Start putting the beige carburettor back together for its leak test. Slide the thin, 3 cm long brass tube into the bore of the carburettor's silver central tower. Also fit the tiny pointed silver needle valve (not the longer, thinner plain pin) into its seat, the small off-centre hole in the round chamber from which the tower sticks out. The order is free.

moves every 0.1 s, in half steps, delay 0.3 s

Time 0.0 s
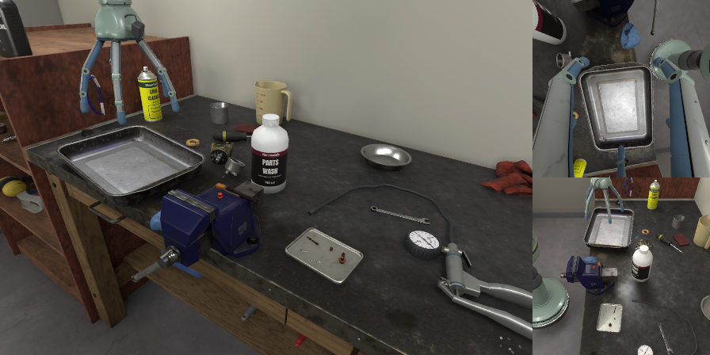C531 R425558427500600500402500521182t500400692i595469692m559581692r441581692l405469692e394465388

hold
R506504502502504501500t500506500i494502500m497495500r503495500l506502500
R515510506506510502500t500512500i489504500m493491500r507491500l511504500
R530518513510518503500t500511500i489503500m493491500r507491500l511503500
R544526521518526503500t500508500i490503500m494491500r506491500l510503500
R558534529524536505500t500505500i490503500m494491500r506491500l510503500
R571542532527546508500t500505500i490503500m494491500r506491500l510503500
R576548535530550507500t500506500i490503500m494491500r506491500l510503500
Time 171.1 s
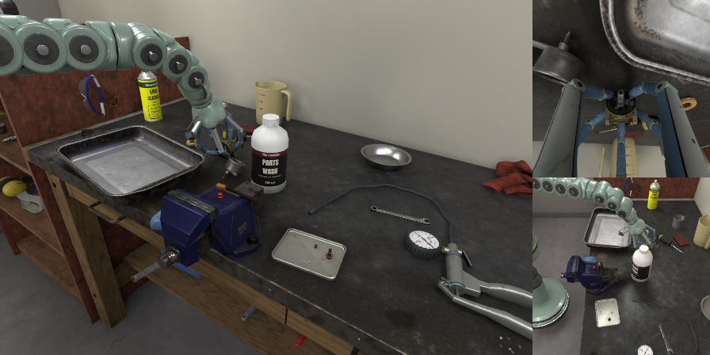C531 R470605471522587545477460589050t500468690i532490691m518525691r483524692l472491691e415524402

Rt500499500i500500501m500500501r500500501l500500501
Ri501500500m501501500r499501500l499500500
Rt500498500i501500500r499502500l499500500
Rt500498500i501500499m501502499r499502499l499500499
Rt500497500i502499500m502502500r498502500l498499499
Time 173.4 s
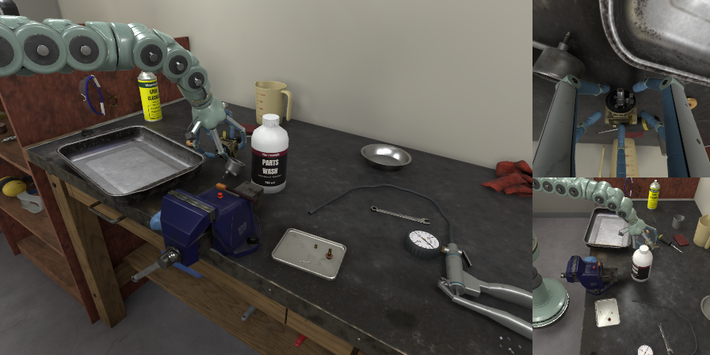C531 R470605471522587545477460589077t500456691i543486691m526536691r474536691l457486691e415524402

R493472490
R490466487
R491454486
R490446480t500497500i502499500m502503500r498503500l498499500
R491434476t500491500i508497500m505507500r495507500l492498500
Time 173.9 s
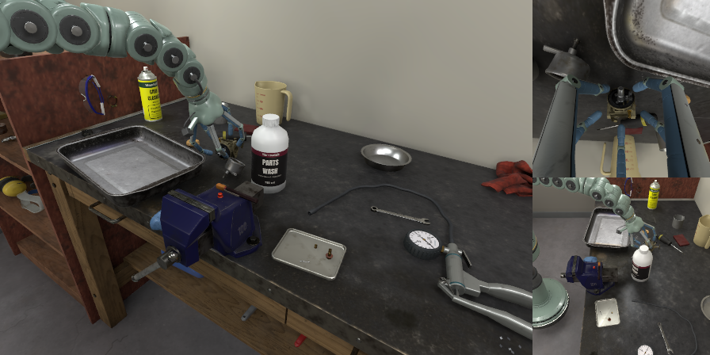C531 R469600468522586545477460589077t500455691i543486691m526536691r474536691l457486691e414516400

R489432472t500489500i510497500m506509500r494509500l490497500
R489432472
R485440471
R487446475
R489460479
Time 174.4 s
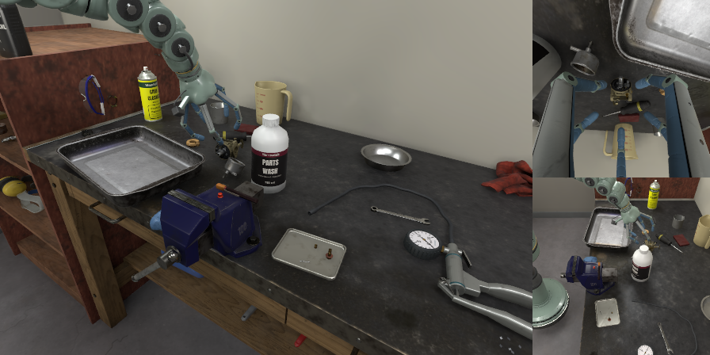C531 R466583462523586545477460589098t500445691i552483691m532544691r468544692l448483691e412495393

R494472485
R496484489
R496492495
hold
hold
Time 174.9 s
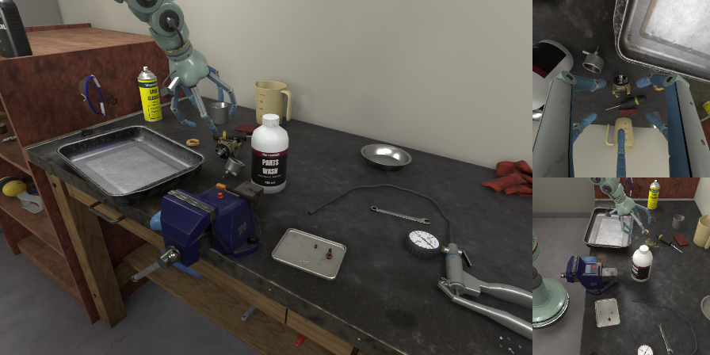C531 R463573457522586545477460589099t500444691i553483691m533545691r467545691l447483691e411485388

R500500500
hold
hold
hold
hold
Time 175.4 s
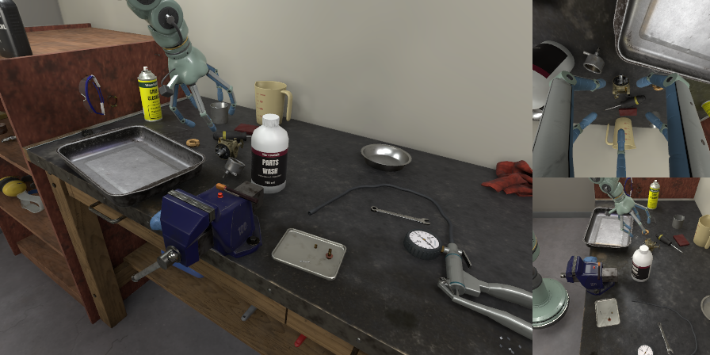C531 R463573456522587545477460589099t500444691i553483691m533545691r467545691l447483691e410484388

hold
hold
hold
hold
hold
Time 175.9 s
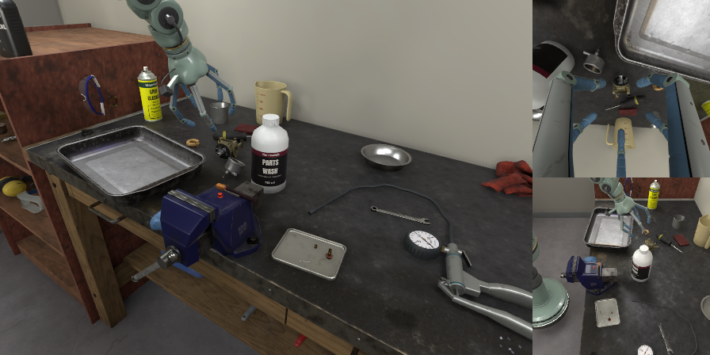C531 R463573456522587545477460589099t500444691i553483691m533545691r467545691l447483691e410484388

done
